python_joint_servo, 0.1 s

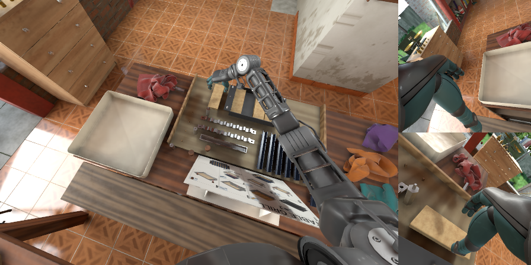R joints 44 25 -27 65 59 -69 -51, 681 -244 934, 11 -8 -99, 54 84 -1, 67, tips 15 6 125, 23 87 125, 7 88 125, -10 40 66. L joints 1 66 37 120 72 -98 15, 422 476 1227, 0 0 -100, -100 0 0, 96, tips 15 12 123, 21 -106 124, 4 -106 125, -13 -107 122. Torso joints 503. Base. Head -15 68. Camera 215 -15 1562, 36 -10 -93, -26 -97 0
right.servo_j([0.769, 0.441, -0.473, 1.128, 1.036, -1.202, -0.899])
right.gripper.move(0.067)
right.move_thumb(0.015, 0.006, 0.125)
right.move_index(0.023, 0.087, 0.125)
right.move_middle(0.007, 0.088, 0.125)
right.move_ring(-0.010, 0.040, 0.066)
left.servo_j([0.022, 1.148, 0.640, 2.102, 1.262, -1.717, 0.256])
left.gripper.move(0.096)
left.move_thumb(0.015, 0.012, 0.123)
left.move_index(0.021, -0.106, 0.124)
left.move_middle(0.004, -0.106, 0.125)
left.move_ring(-0.013, -0.107, 0.122)
torso.move(0.503)
base.move(0.000, 0.000, 0.000)
head.move(-0.261, 1.187)

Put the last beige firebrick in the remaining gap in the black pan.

right.servo_j([0.748, 0.422, -0.477, 1.074, 1.035, -1.149, -0.945])
right.move_ring(-0.010, 0.040, 0.065)
